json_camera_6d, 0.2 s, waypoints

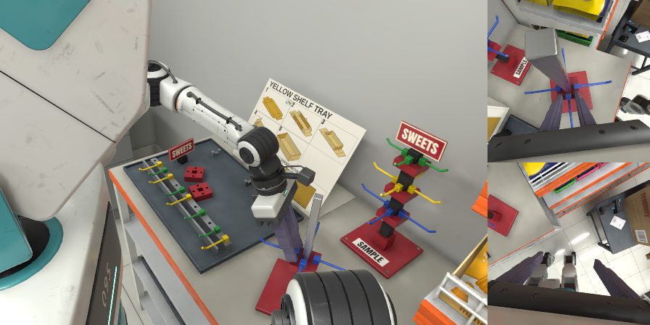R 53 316 400, -4 81 58, -1 58 -81, 128. L 109 190 803, 32 85 43, -39 53 -75, 30. Base. Camera 763, 4 -81 -58
{"right": {"position": [0.053, 0.316, 0.400], "rotation": [0.999, 0.035, 0.016, -0.007, 0.580, -0.815], "gripper": 0.128}, "left": {"position": [0.109, 0.190, 0.803], "rotation": [0.863, -0.072, -0.500, -0.393, 0.526, -0.754], "gripper": 0.030}, "base": [0.000, 0.000, 0.000]}

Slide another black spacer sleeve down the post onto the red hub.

{"right": {"position": [0.053, 0.316, 0.400], "rotation": [0.999, 0.035, 0.021, -0.003, 0.579, -0.816], "gripper": 0.128}, "left": {"position": [0.105, 0.178, 0.801], "rotation": [0.866, -0.068, -0.495, -0.392, 0.521, -0.758], "gripper": 0.030}, "base": [0.000, 0.000, 0.000]}
